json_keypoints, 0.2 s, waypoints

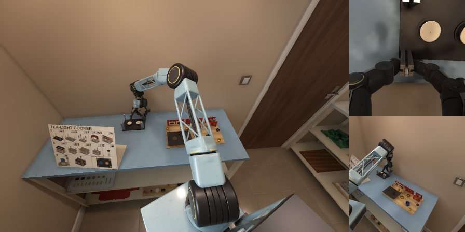R 883 25 957, 0 3 -100, 38 92 3, 14, tips 0 -20 176, 30 99 175, 0 17 178, -30 99 175. Base. Camera 13 165 1759, 63 -33 -70, -46 -89 0
{"arm": {"points": [882.5, 21.8, 1077.2, 876.4, 9.2, 956.8, 889.4, 40.7, 957.7], "thumb": [0.0, -20.5, 175.7], "index": [30.3, 99.2, 174.9], "middle": [0.0, 16.9, 177.7], "ring": [-30.3, 99.1, 175.1]}, "base": [0.0, 0.0, 0.000]}

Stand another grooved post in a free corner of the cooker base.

{"arm": {"points": [882.6, 21.8, 1086.8, 875.8, 7.2, 966.4, 890.3, 42.5, 967.4], "thumb": [0.0, -23.0, 175.9], "index": [30.3, 99.0, 175.0], "middle": [0.0, 18.1, 177.8], "ring": [-30.3, 98.9, 175.2]}, "base": [0.1, 0.0, 0.000]}
